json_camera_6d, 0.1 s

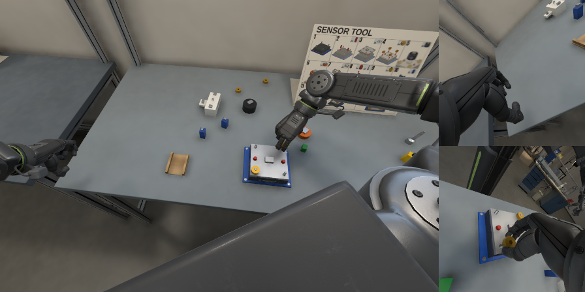R 215 -4 599, 0 54 84, -74 57 -37, 19, tips 13 23 104, 20 54 106, 5 55 105, -9 35 47, -18 35 43. L -407 46 507, 0 54 84, -1 84 -54, 20, tips 14 -17 90, 14 -62 92, 5 -36 62, -9 -34 55, -18 -32 50. Base. Head -23 57. Camera 583, 0 -54 -84
{"right": {"position": [0.215, -0.004, 0.599], "rotation": [0.678, 0.619, -0.397, -0.735, 0.570, -0.367], "gripper": 0.019, "thumb": [0.013, 0.023, 0.104], "index": [0.020, 0.054, 0.106], "middle": [0.005, 0.055, 0.105], "ring": [-0.009, 0.035, 0.047], "little": [-0.018, 0.035, 0.043]}, "left": {"position": [-0.407, 0.046, 0.507], "rotation": [1.000, 0.012, -0.007, -0.013, 0.842, -0.539], "gripper": 0.020, "thumb": [0.014, -0.017, 0.090], "index": [0.014, -0.062, 0.092], "middle": [0.005, -0.036, 0.062], "ring": [-0.009, -0.034, 0.055], "little": [-0.018, -0.032, 0.050]}, "base": [0.000, 0.000, 0.000], "head": [-0.399, 0.998]}

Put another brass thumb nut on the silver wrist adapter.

{"right": {"position": [0.216, -0.003, 0.601], "rotation": [0.678, 0.619, -0.396, -0.735, 0.569, -0.369], "gripper": 0.005, "thumb": [0.015, 0.043, 0.097], "index": [0.019, 0.044, 0.102], "middle": [0.005, 0.044, 0.101], "ring": [-0.008, 0.035, 0.047], "little": [-0.018, 0.035, 0.043]}, "left": {"position": [-0.407, 0.046, 0.506], "rotation": [1.000, 0.012, -0.006, -0.013, 0.842, -0.539], "gripper": 0.020, "thumb": [0.014, -0.016, 0.091], "index": [0.015, -0.062, 0.091], "middle": [0.005, -0.036, 0.062], "ring": [-0.009, -0.034, 0.055], "little": [-0.017, -0.032, 0.049]}, "base": [0.000, 0.000, 0.000], "head": [-0.398, 0.998]}
